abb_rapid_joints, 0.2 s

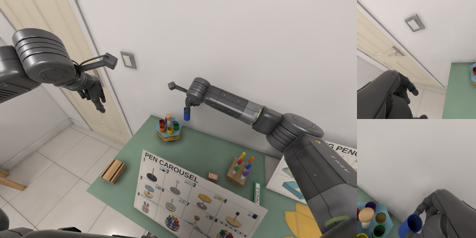R joints 75 16 -76 83 41 -78 79, 579 6 240, 3 18 -98, 99 -15 0, 17, tips 15 24 124, 16 68 126, 7 45 63, -10 42 56, -22 41 51. L joints 104 69 -80 128 71 -100 80, 398 303 400, 0 0 -100, -90 -43 0, 26, tips 15 -19 124, 15 -75 126, 7 -43 74, -10 -40 66, -22 -39 59. Torso joints 397. Base. Head 5 46. Camera 73 9 689, 69 6 -72, 9 -100 0
T_ROB_R: MoveAbsJ [74.5,15.7,-76.3,83.3,40.7,-77.8,78.6], vmax, fine, tool0;
T_ROB_R: g_MoveTo 17.1;
T_ROB_R: Set_thumb [14.7,24.4,124.3];
T_ROB_R: Set_index [15.8,67.8,125.7];
T_ROB_R: Set_middle [6.8,45.2,63.0];
T_ROB_R: Set_ring [-9.9,42.5,56.2];
T_ROB_R: Set_little [-21.6,41.4,51.1];
T_ROB_L: MoveAbsJ [104.3,68.5,-80.4,128.3,70.8,-100.1,79.5], vmax, fine, tool0;
T_ROB_L: g_MoveTo 25.6;
T_ROB_L: Set_thumb [14.6,-18.6,123.9];
T_ROB_L: Set_index [15.2,-75.4,125.6];
T_ROB_L: Set_middle [6.7,-43.2,73.6];
T_ROB_L: Set_ring [-9.9,-39.9,66.3];
T_ROB_L: Set_little [-21.6,-38.8,59.4];
Set_torso [396.5];
Set_base [0.0,0.0,0.0];
Set_head [5.0,46.0];

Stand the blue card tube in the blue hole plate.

T_ROB_R: MoveAbsJ [73.1,5.3,-77.7,67.8,37.0,-72.6,81.0], vmax, fine, tool0;
T_ROB_R: g_MoveTo 1.9;
T_ROB_R: Set_thumb [15.9,35.3,121.4];
T_ROB_R: Set_index [16.6,56.3,122.2];
T_ROB_R: Set_middle [6.8,44.7,63.1];
T_ROB_R: Set_ring [-10.0,42.4,56.2];
T_ROB_R: Set_little [-21.1,41.0,51.6];
T_ROB_L: MoveAbsJ [104.3,68.5,-80.4,128.3,70.9,-100.1,79.6], vmax, fine, tool0;
T_ROB_L: g_MoveTo 25.8;
T_ROB_L: Set_thumb [14.7,-18.5,123.9];
T_ROB_L: Set_index [15.2,-75.6,125.6];
T_ROB_L: Set_middle [6.7,-43.2,73.7];
T_ROB_L: Set_ring [-10.0,-40.0,65.9];
T_ROB_L: Set_little [-21.2,-39.2,59.1];
